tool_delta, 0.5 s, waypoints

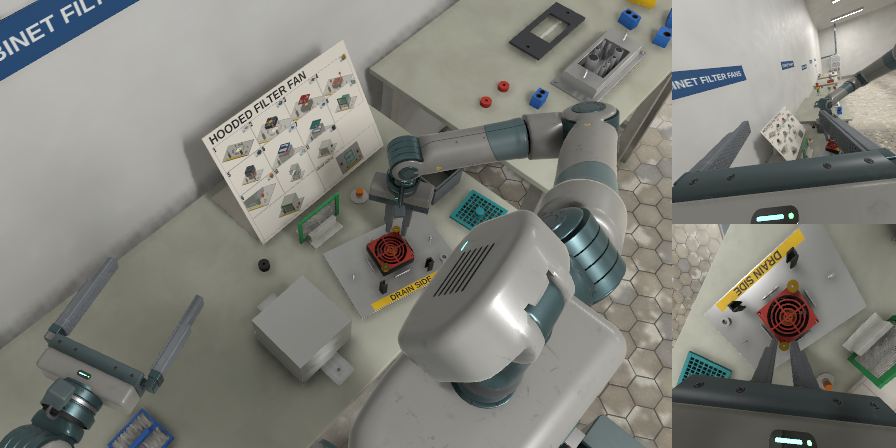R 131 1221 748, 1 100 0, -95 1 30, 24. L -266 794 390, 38 7 92, 92 9 -39, 128. Camera 1273, -1 85 53, 100 1 0

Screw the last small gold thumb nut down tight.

R500500500499500545489 L500500500500500500500
